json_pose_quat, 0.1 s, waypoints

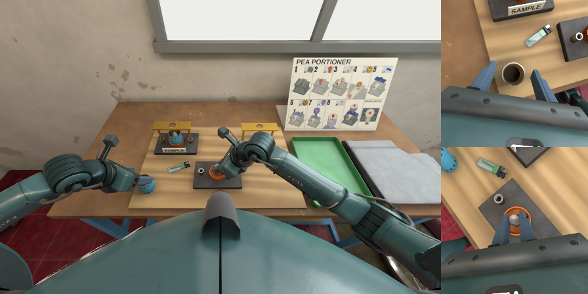R 432 9 70, 26 50 -82, 88 -47 0, 18. L 386 254 94, 48 -22 -85, -44 -90 -2, 65. Base. Head 0 50. Camera 106 0 564, 64 0 -77, 0 -100 0
{"right": {"position": [0.432, 0.009, 0.070], "rotation": [0.155, -0.818, -0.492, -0.255], "gripper": 0.018}, "left": {"position": [0.386, 0.254, 0.094], "rotation": [0.054, 0.936, -0.218, 0.272], "gripper": 0.065}, "base": [0.000, 0.000, 0.000], "head": [0.000, 0.872]}

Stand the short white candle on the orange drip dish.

{"right": {"position": [0.432, 0.010, 0.069], "rotation": [0.155, -0.819, -0.491, -0.254], "gripper": 0.032}, "base": [0.001, 0.000, 0.000], "head": [-0.002, 0.870]}
